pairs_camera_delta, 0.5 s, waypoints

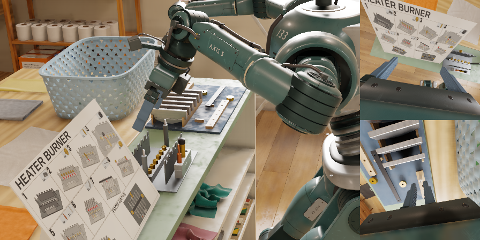R 5 -176 2122, 5 92 39, -95 -7 30, 18. L -66 -14 1239, -41 79 47, 25 -39 88, 110. Base. Camera 792, -5 -92 -40

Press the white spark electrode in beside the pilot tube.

R: position x=+0 y=+9 z=+6 rotation rx=+0.3 ry=-0.1 rz=+0.1 | L: position x=+0 y=+0 z=+0
